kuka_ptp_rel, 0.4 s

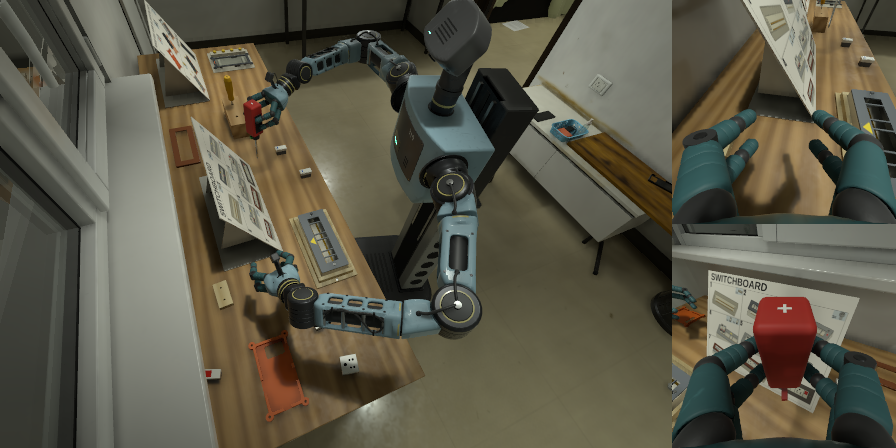R joints 59 81 -62 119 99 -22 73, 549 -207 263, 68 63 -37, 68 -73 1, 35, tips 19 -25 130, 19 26 130, -19 26 130, -19 -25 130. L joints 60 77 -74 96 140 -47 13, 520 263 149, 36 -77 -53, -91 -42 0, 57, tips 19 37 131, 19 -37 131, -19 -38 131, -19 37 131. Torso joints 637. Base. Camera 462 680 933, -15 -56 -81, -99 13 9

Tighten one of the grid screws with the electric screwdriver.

R: PTP_REL {A1 2.75, A2 -8.53, A3 -2.20, A4 5.70, A5 -11.87, A6 -2.90, A7 11.17}
R: GRIP(20.0)
L: GRIP(57.2)
